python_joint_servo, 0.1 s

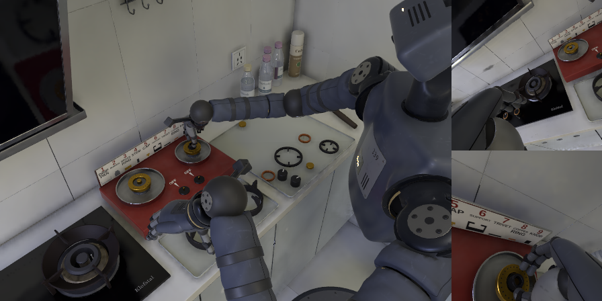R joints 34 40 -32 83 12 -92 83, 586 -425 126, 1 1 -100, 40 -92 0, 27, tips 15 26 124, 23 69 125, 6 68 125, -10 40 64, -22 39 58. L joints 63 46 -46 123 61 -91 38, 494 150 365, 0 0 -100, -91 41 0, 96, tips 15 12 123, 21 -106 124, 4 -106 125, -13 -107 122, -28 -104 102. Torso joints 804. Base. Camera 357 603 1026, 8 -73 -67, -100 -8 -3
right.servo_j([0.597, 0.691, -0.566, 1.455, 0.206, -1.612, 1.454])
right.gripper.move(0.027)
right.move_thumb(0.015, 0.026, 0.124)
right.move_index(0.023, 0.069, 0.125)
right.move_middle(0.006, 0.068, 0.125)
right.move_ring(-0.010, 0.040, 0.064)
right.move_little(-0.022, 0.039, 0.058)
left.servo_j([1.096, 0.802, -0.800, 2.155, 1.064, -1.596, 0.665])
left.gripper.move(0.096)
left.move_thumb(0.015, 0.012, 0.123)
left.move_index(0.021, -0.106, 0.124)
left.move_middle(0.004, -0.106, 0.125)
left.move_ring(-0.013, -0.107, 0.122)
left.move_little(-0.028, -0.104, 0.102)
torso.move(0.804)
base.move(0.000, 0.000, 0.000)

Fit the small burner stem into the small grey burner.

right.servo_j([0.606, 0.696, -0.560, 1.469, 0.212, -1.631, 1.444])
right.gripper.move(0.036)
right.move_thumb(0.015, 0.021, 0.125)
right.move_index(0.023, 0.071, 0.126)
right.move_middle(0.006, 0.070, 0.126)
right.move_ring(-0.010, 0.040, 0.066)
right.move_little(-0.022, 0.039, 0.060)
